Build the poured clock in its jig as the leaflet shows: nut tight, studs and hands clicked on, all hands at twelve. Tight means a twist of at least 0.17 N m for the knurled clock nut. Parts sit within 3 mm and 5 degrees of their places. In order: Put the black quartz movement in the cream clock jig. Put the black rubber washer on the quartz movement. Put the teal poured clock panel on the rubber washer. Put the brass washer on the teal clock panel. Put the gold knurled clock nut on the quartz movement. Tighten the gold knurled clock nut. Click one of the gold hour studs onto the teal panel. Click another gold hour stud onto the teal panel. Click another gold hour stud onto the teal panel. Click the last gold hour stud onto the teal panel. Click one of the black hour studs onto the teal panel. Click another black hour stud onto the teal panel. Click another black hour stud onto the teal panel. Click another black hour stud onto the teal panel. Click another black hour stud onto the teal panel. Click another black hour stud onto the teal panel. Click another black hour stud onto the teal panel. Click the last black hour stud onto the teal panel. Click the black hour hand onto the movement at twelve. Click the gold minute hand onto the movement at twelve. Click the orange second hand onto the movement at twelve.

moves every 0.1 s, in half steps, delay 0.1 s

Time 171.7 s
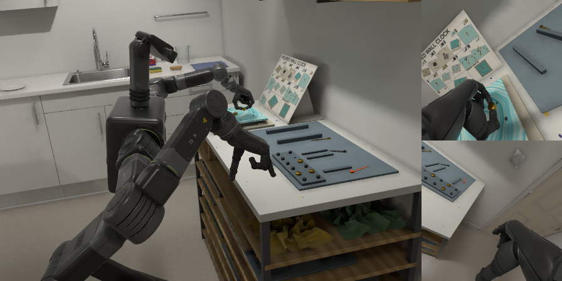C520 R520610483500600501600500509065t515491624i515599626m507544574r490540566l479539560e455598424 L529636714500600500406500466006t517468606i518439608m506455563r490457556l478458551e429600698

L462498603501480502500
L462500603502480499500
L464502602502478499500
L466510598502480499500
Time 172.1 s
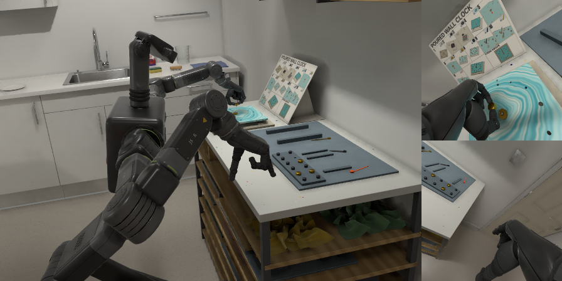C520 R520610483500600501600500509065t515491624i515599626m507544574r490540566l479539560e455598424 L519636739500600500413500451006t517468606i518439608m506455563r490457556l478458551e427600698

L472520585501484502500
L480528558501488502500
L491530530502492499500
L497518509
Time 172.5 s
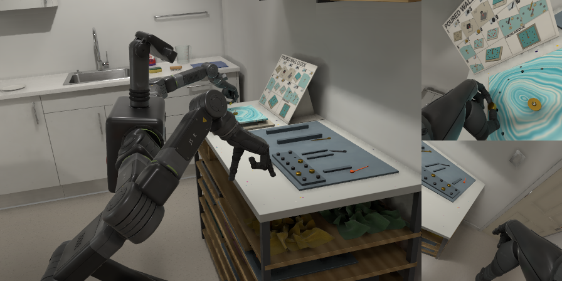C520 R520610484500600501600500509065t515491624i515599626m507544574r490540566l479539560e455598424 L514640754500600499418499443006t517468606i518439608m506455563r490457556l478458551e430600698

L498504501
hold
hold
Lt500494497i502509495
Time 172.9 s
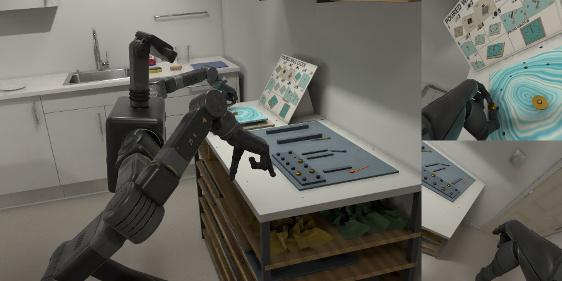C520 R520610483500600501600500509065t515491624i515599626m507544574r490540566l479539560e455598424 L514643755501600500419500441006t517468606i518439608m506455563r490457556l478458551e429600698

hold
L502498496
L504498495
hold
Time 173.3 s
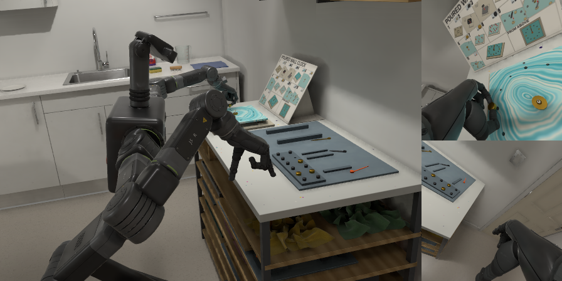C520 R520610484500600501600500509065t515491624i515599626m507544574r490540566l479539560e455598424 L514643755501600500419500441006t517468606i518439608m506455563r490457556l478458551e429600698

hold
hold
L502504499
L502510499
L502512499
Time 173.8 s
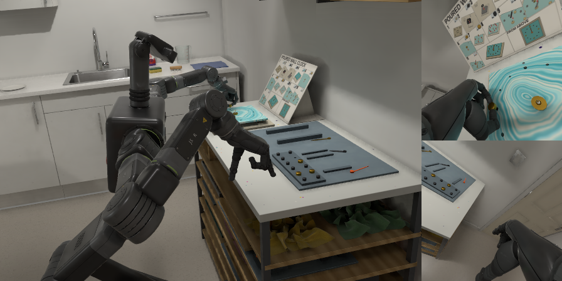C520 R520610484500600501600500509065t515491624i515599626m507544574r490540566l479539560e455598424 L514644755501600500419500441006t517468606i518439608m506455563r490457556l478458551e429600698

L502510499
L502506499
L499504498
L499504498
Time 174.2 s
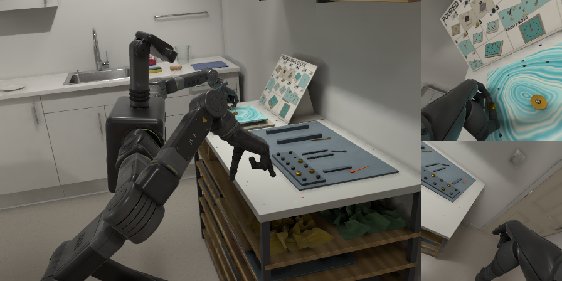C520 R520610484500600501600500509065t515491624i515599626m507544574r490540566l479539560e455598424 L514646755501600500419500441006t517468606i518439608m506455563r490457556l478458551e429600698

L501504497
hold
hold
hold
hold
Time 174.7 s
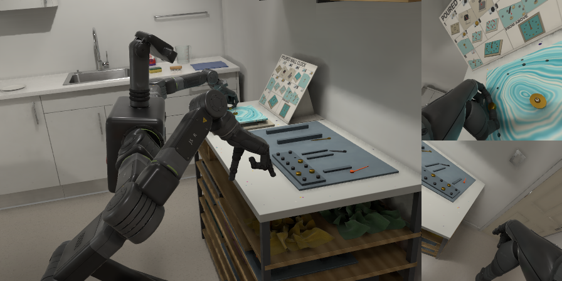C520 R520610484500600501600500509065t515491624i515599626m507544574r490540566l479539560e455598424 L514647755501600500419500441006t517468606i518439608m506455563r490457556l478458551e429600698

L502500499
L502504499
L502504499
L501504497
hold
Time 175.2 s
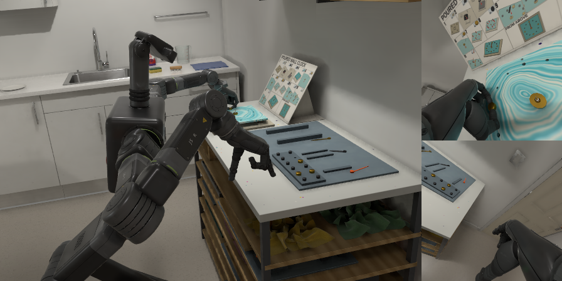C520 R520610483500600501600500509065t515491624i515599626m507544574r490540566l479539560e455598424 L514648755501600500419501441006t517468607i518439608m506455563r490457556l478458551e429600698

hold
L502500499
L502498499
L502494499
L502492499t500495498i501507496m500500499
Lt500497498
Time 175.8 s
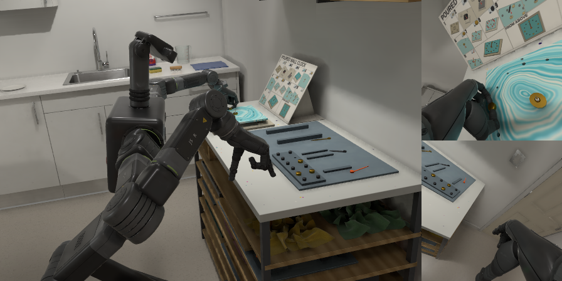C520 R520610483500600501600500509065t515491624i515599626m507544574r490540566l479539560e455598424 L514648755500600500419500441006t517468607i518440608m506455563r490457556l478458551e429600698

L501494497t500496498
Lt501495498i502508496
Lt501494497i502509495
Lt501495498i501507497
L501498497t500498499i500502499
L501500497t500501500i500499500
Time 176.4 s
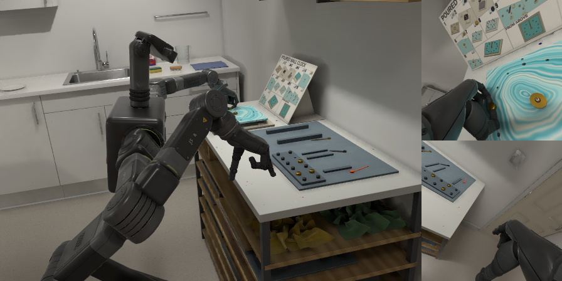C520 R520610484500600500600500509065t515491624i515599626m507544574r490540566l479539560e455598424 L514647755501600500419500441006t518469607i518440608m506455562r490457556l478458551e429600698

Li500498500
L501494497t500502500
L502478496t499503500i499498500
L506458487500502500500t499505500i499496499
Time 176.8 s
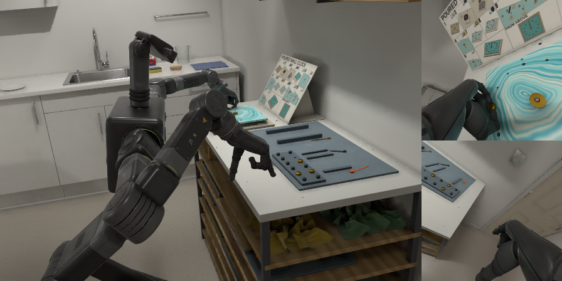C520 R520610484500600501600500509065t515491624i515599626m507544574r490540566l479539560e455598424 L514647755501600500419500441009t517470607i518437608m506455562r490457556l478458551e429600698

L514448460500506500500t500503500m500501503r500501502l500501501
L523446433501510502500m500501507r500504504l500500503
L531462408501514502500i500499500m500502507r500501505l500501503
L536482398500516500500t500499499m500501507r500501503l501502506
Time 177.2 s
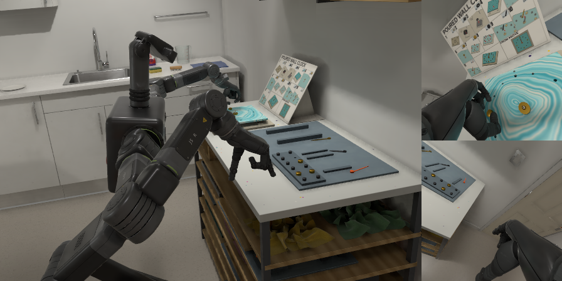C520 R520610484500600500600500509065t515491624i515599626m507544574r490540566l479539560e455598424 L518637745501600501416501446014t517474607i517434607m506457567r490459558l478459553e428600698

L539494391498518501500m500500505r500499505
L539498391498518501500m500499504l500500503
L539498391498518501500l500500502
L539500391500516500500r500500502
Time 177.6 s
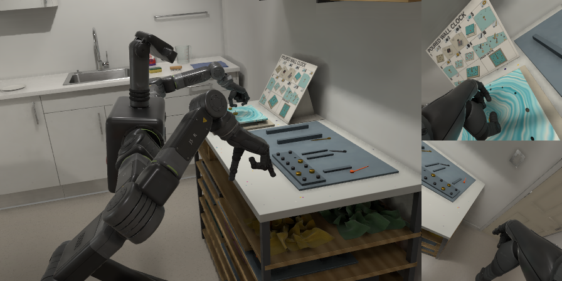C520 R520610483500600500600500509065t515491624i515599626m507544574r490540566l479539560e455598424 L526636723500600500410500457013t517473606i517433607m506457573r490459564l478460558e427600698

L539500391500518500500
L539498391498518501500r500501501
L538496394498518501500r500501501l501500501
L537498392500516500500
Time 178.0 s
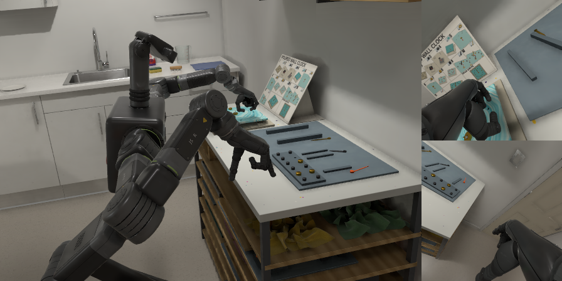C520 R520610483500600501600500509065t515491624i515599626m507544574r490540566l479539560e455598424 L534636700500600500405500469013t517473606i517433607m506457574r490459565l478460559e432600698

L537500392499516498500
L538500394497518499500e554496498
L539498391498518501500e561492494
L538496394500516500500
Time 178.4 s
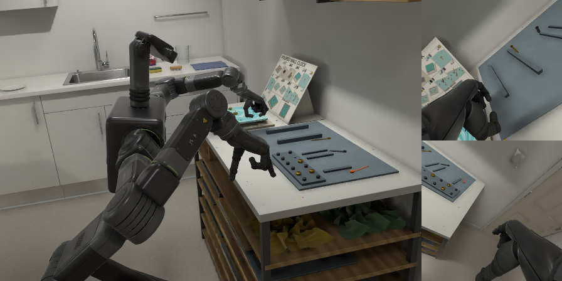C520 R520610483500600501600500509065t515491624i515599626m507544574r490540566l479539560e455598424 L542636677500600500402500481013t517473606i517433607m506457574r490460566l479461560e442600698

L537500392500516500500
L537500392500518500500
L538498394500518500500
L537498392500518500500
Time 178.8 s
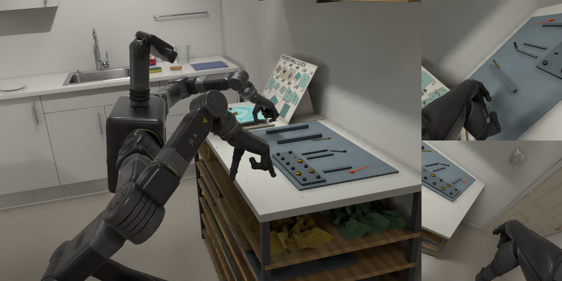C520 R520610483500600501600500509065t515491624i515599626m507544574r490540566l479539560e455598424 L550636654500600500400500493013t517473606i517433607m506457574r490460566l479461560e457600695

L537498392499516498500e580492465
L537498392499516498500
L537498392500518500500
L535500396500518500500
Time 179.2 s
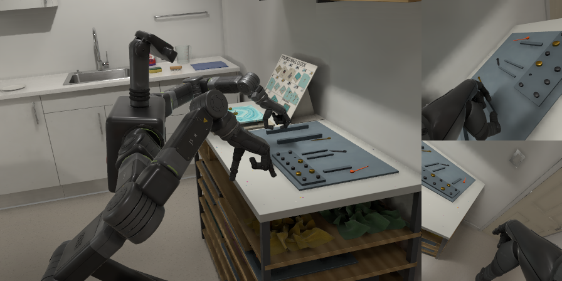C520 R520610483500600501600500509065t515491624i515599626m507544574r490540566l479539560e455598424 L558636631500600500400500506013t517473606i517433607m506457574r490460566l479461560e474599688

L536498393499518498500
L537498395499516498500e572494439
L536502393500516500500e571490433
L535508396500516500500
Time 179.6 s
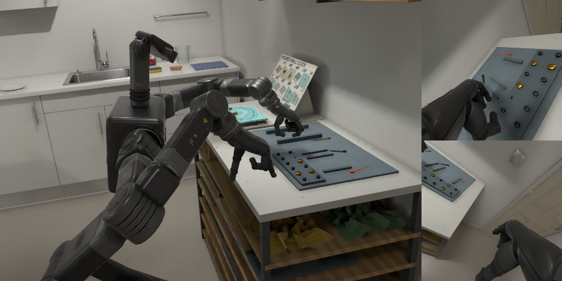C520 R520610483500600501600500509065t515491624i515599626m507544574r490540566l479539560e455598424 L566636608500600500402500518013t517473606i517433607m506457574r490460566l479461560e491598676

L531528408499514498500
L524548427499512498500
L514554455499508498500
L505544482
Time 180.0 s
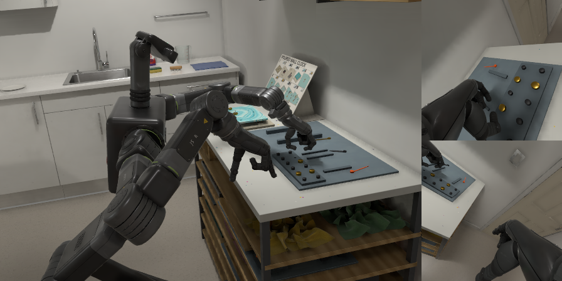C520 R520610483500600501600500509065t515491624i515599626m507544574r490540566l479539560e455598424 L572643590500600500404499528013t517473606i517433607m506457574r490460566l479460560e502601662

L499524498
hold
hold
hold
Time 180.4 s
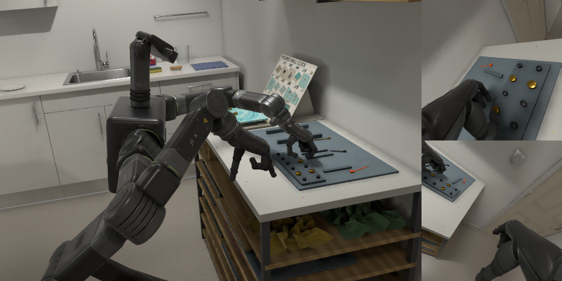C520 R520610483500600501600500509065t515491624i515599626m507544574r490540566l479539560e455598424 L573648589500600500404500528013t517473606i517433607m506457574r490460566l479461560e503604661

hold
L498498504
L496498505
L494498506
hold
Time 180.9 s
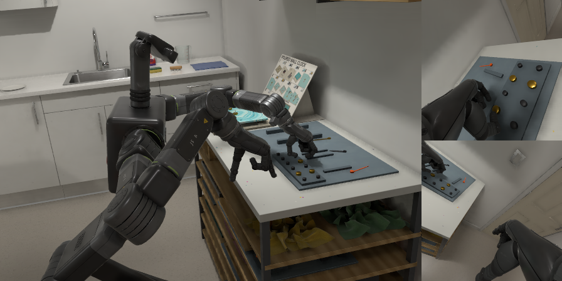C520 R520610483500600501600500509065t515491624i515599626m507544574r490540566l479539560e455598424 L573648589500600500404500529013t517473606i517433607m506457574r490460566l479461560e503604661

hold
hold
L498512501
L499524503
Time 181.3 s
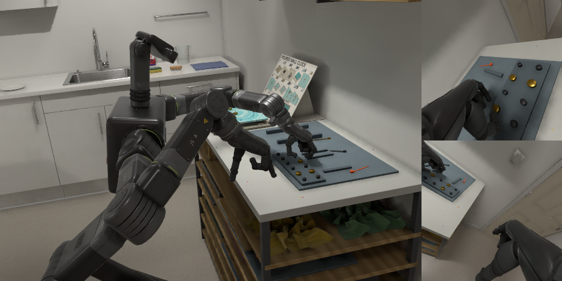C520 R520610483500600501600500509065t515491624i515599626m507544574r490540566l479539560e455598424 L572648589500600500404500528013t517473606i517433607m506457574r490460566l479461560e503604661

L499526503
L499516503
hold
hold
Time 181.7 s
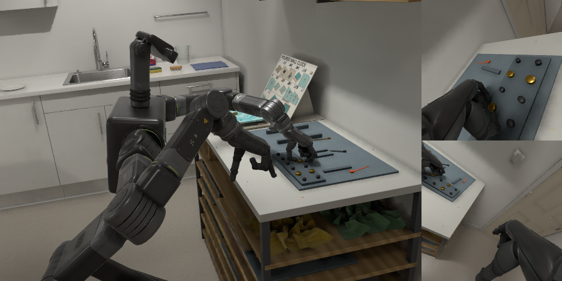C520 R520610483500600501600500509065t515491624i515599626m507544574r490540566l479539560e455598424 L573653589500600500404500528013t517473606i517433607m506457574r490460566l479461560e503607661

hold
Lt500495500i500504500
hold
Li500504500
Lt500502500i500504500
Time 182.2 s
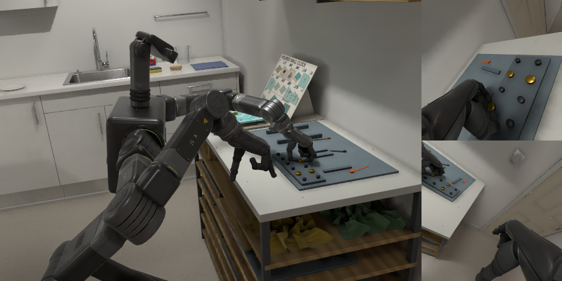C520 R520610483500600501600500509065t515491624i515599626m507544574r490540566l479539560e455598424 L572653589500600500404500529008t517469606i518437607m506457574r490460566l479461560e503607661

Li500504500
Li500504500
Li500505500
hold
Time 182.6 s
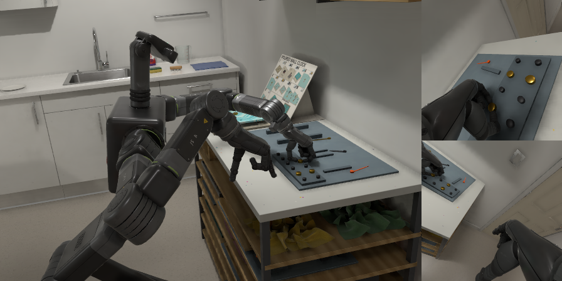C520 R520610483500600501600500509065t515491624i515599626m507544574r490540566l479539560e455598424 L573653589500600500404500528009t517472606i518440608m506457574r490460566l479461560e503607661

Lt500498499i500501499
Lt501494498i501503498m500500498r500500498l500500498
L497498502t501492497i501506496m500500497r500500497
L497494502m500500497l500500497
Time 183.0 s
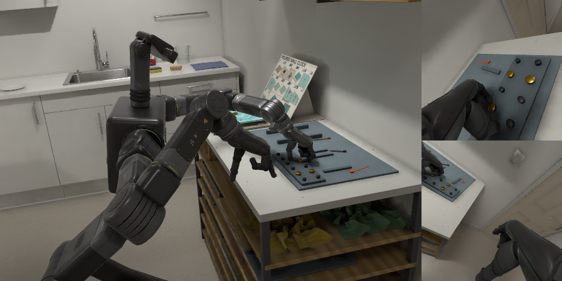C520 R520610483500600501600500509065t515491624i515599626m507544574r490540566l479539560e455598424 L572653589500600500404500528006t517470606i518441607m506456573r490460565l479460559e503607661

L498490501t500493497i501509496m500500497r500500497
L498484501m500500497r500500497l501500498e502486499
L498482501t500494497m500500497l501499498
L498482501i502509496m500500497r500500497l501499498
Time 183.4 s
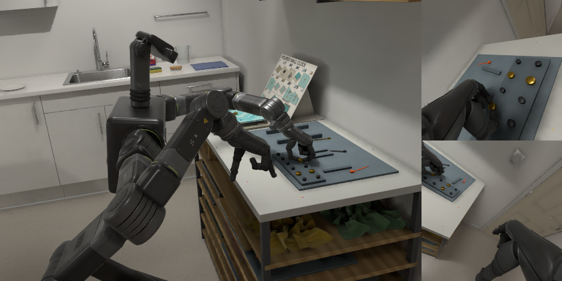C520 R520610483500600501600500509065t515491624i515599626m507544574r490540566l479539560e455598424 L572651589500600500404500528005t518468606i518440608m506456569r490460561l479460556e503606661

L498482501
L498480501m500500497r500499497l500500498
L498482504
Li501509495m500500497l500500498
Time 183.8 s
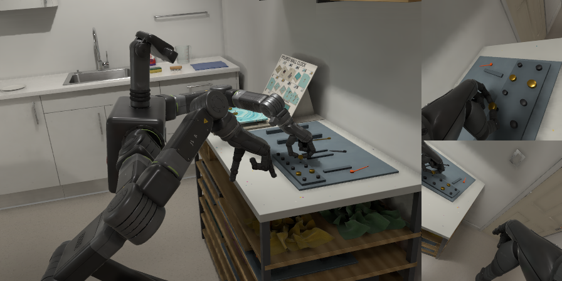C520 R520610483500600501600500509065t515491624i515599626m507544574r490540566l479539560e455598424 L572648589500600500404500528005t518468607i519440608m506456566r490459559l479460554e503604661

Lm500499498r499499498l500499498
L498498501
hold
L494488506r500498499l500499499
L491472515
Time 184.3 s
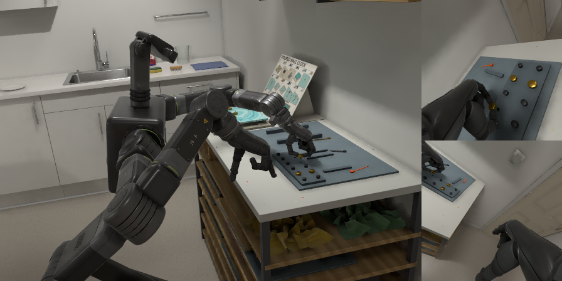C520 R520610483500600501600500509065t515491624i515599626m507544574r490540566l479539560e455598424 L572647589500600500404500528006t518468607i518440608m506455563r490458556l478459551e503603661

L481456534
L468446554
L456452576
L450470592e434486571
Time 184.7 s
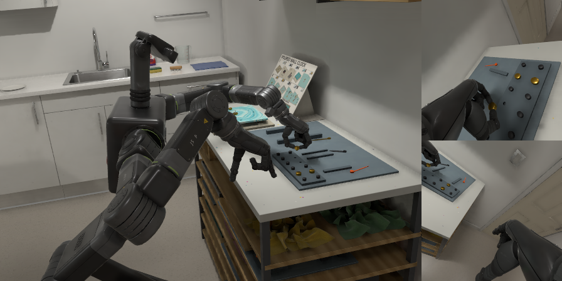C520 R520610483500600501600500509065t515491624i515599626m507544574r490540566l479539560e455598424 L569640596500600500404500528006t518468607i518440608m506455563r490457556l478458551e499600667

L446488600e424494573
L444496601e415502572
L444498598e411506565
L444498598e405504559
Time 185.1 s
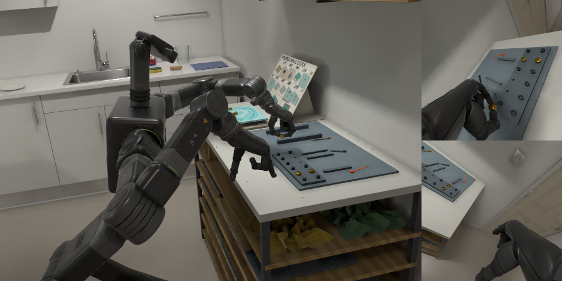C520 R520610483500600501600500509065t515491624i515599626m507544574r490540566l479539560e455598424 L558636616501600500404501528006t518468607i518440608m506455563r490457556l478458551e483599682

L443498599e404504550
L444498601e401502543
L446498600
L444498601
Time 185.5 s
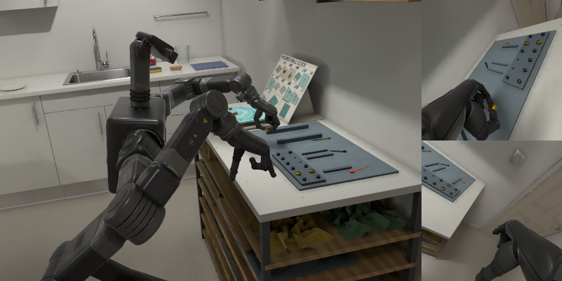C520 R520610483500600501600500509065t515491624i515599626m507544574r490540566l479539560e455598424 L546636637501600500404501528006t518468607i518440608m506455563r490457556l478458551e463600694

L444500598
L447498599
L447500599
L446498600
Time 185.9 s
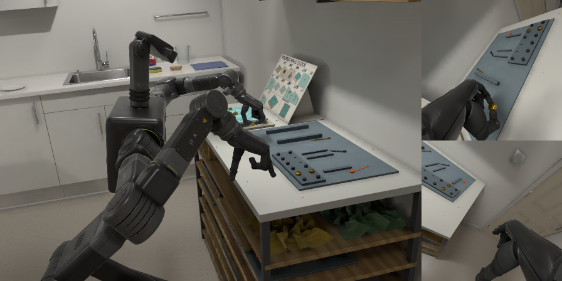C520 R520610483500600501600500509065t515491624i515599626m507544574r490540566l479539560e455598424 L535636658501600500404501529006t518468607i518440608m506455563r490457556l478458551e442600698

L446498600
L447498599t499495497
L446500600
L446500600e447502492
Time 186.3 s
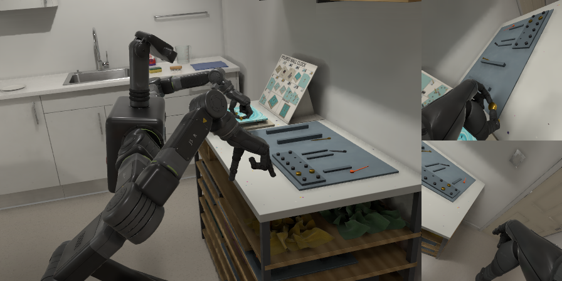C520 R520610483500600501600500509065t515491624i515599626m507544574r490540566l479539560e455598424 L523636679501600500404501528006t518468607i518440608m506455563r490457556l478458551e424599698

L446500600e456504491
L447498599e464506492
L447498599
L447498599
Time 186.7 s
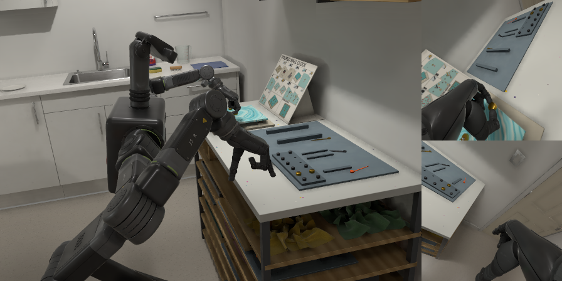C520 R520610483500600501600500509065t515491624i515599626m507544574r490540566l479539560e455598424 L511636700500600500404501529006t517468607i518440608m506455563r490457556l478458551e414600696

L447508594
L452516591
L462526570
L476532544
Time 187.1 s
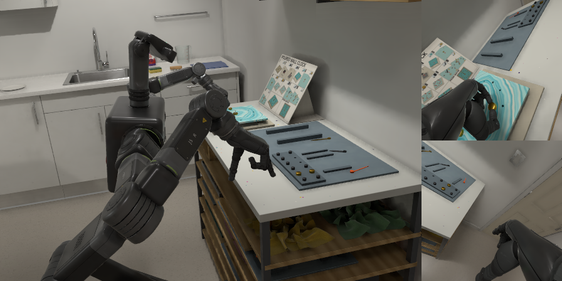C520 R520610483500600501600500509065t515491624i515599626m507544574r490540566l479539560e454598424 L499638723501600499404501528006t517468607i518440608m506455563r490457556l478458551e411600695

L491526520
L499512506
hold
hold
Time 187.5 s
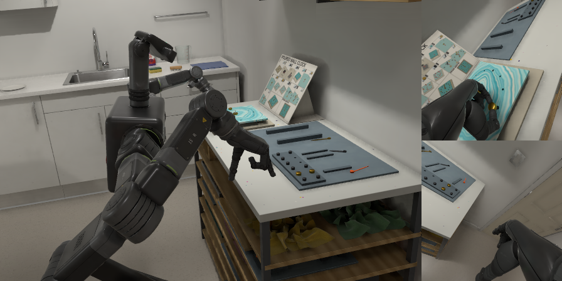C520 R520610484500600501600500509065t515491624i515599626m507544574r490540566l479539560e454598424 L497643727500600499404501529006t517468607i518440608m506455563r490457556l478458551e411600695

hold
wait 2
L505498497
hold
hold
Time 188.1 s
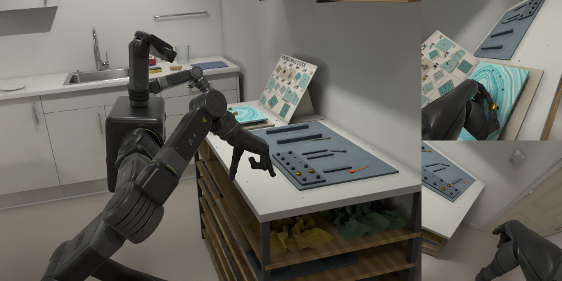C520 R520610483500600501600500509065t515491624i515599626m507544574r490540566l479539560e455598424 L497643727500600500404500528006t517468607i518440608m506455563r490457556l478458551e411600695

hold
L502504496
L502510496
L503512498
L502510499
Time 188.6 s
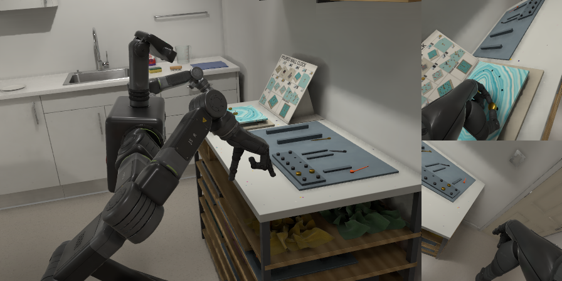C520 R520610483500600501600500509065t515491624i515599626m507544574r490540566l479539560e455598424 L497644727500600500404500529006t517468607i518440608m506455563r490457556l478458551e411600695

L502508499
L502506499
L502504499
L502504499i502510494
